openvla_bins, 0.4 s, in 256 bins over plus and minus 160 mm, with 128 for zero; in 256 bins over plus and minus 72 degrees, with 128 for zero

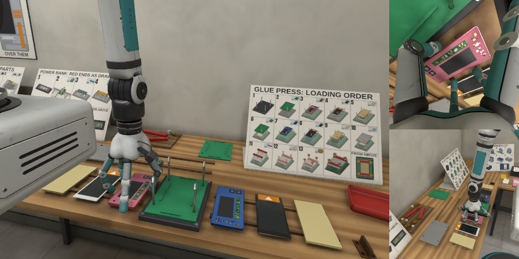R -164 145 593, -4 95 32, -98 -11 19, 88, tips 0 -52 147, 113 -37 129, 30 42 146, -31 42 146, -111 -36 131. Base. Camera 361, 4 -95 -32

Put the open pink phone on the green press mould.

128 128 128 128 128 128 117 128 135 128 128 128 128 123 122 129 133 122 129 129 128 128 128 128 128
